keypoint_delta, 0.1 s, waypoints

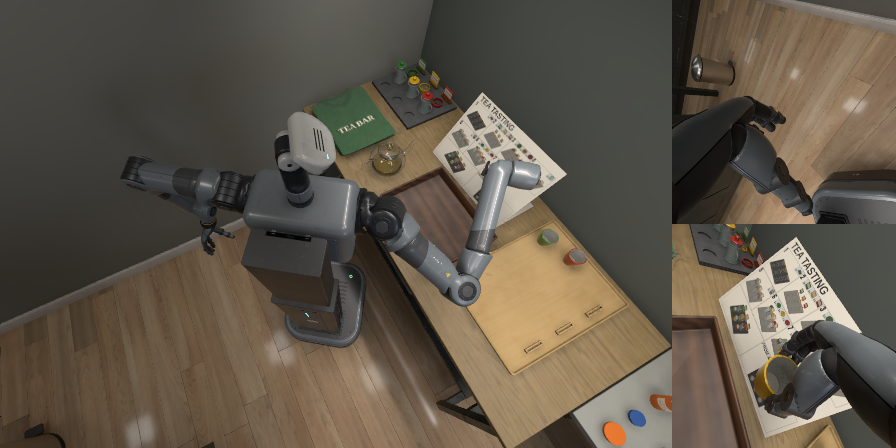R 505 941 573, -2 100 -3, 39 3 92, 50, tips 17 12 124, 27 80 125, 6 79 125, -13 42 57. L -573 1316 517, 47 85 -23, 87 -40 30, 96, tips 17 13 122, 29 -106 123, 6 -107 125, -18 -107 121. Base. Camera 2000, -4 91 41, 100 4 0

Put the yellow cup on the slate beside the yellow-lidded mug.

R500499500506501512495500486t501516498i499491499m500492498r500499501 L500500501 B510500536
